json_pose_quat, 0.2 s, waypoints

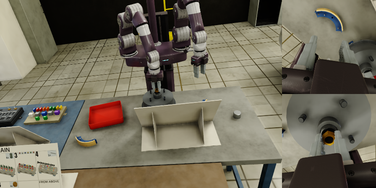R 368 3 1022, 0 0 -100, -14 -99 0, 23. L 364 267 1103, 0 1 -100, 66 -75 -1, 46. Base. Camera 1538 94 1773, -82 -14 -55, -7 99 -15
{"right": {"position": [0.368, 0.003, 1.022], "rotation": [0.000, -0.998, 0.069, 0.001], "gripper": 0.023}, "left": {"position": [0.364, 0.267, 1.103], "rotation": [0.003, -0.935, -0.354, 0.000], "gripper": 0.046}, "base": [0.000, 0.000, 0.000]}

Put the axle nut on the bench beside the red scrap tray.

{"right": {"position": [0.370, 0.003, 1.022], "rotation": [0.000, -0.986, -0.166, 0.001], "gripper": 0.000}, "left": {"position": [0.364, 0.268, 1.102]}}
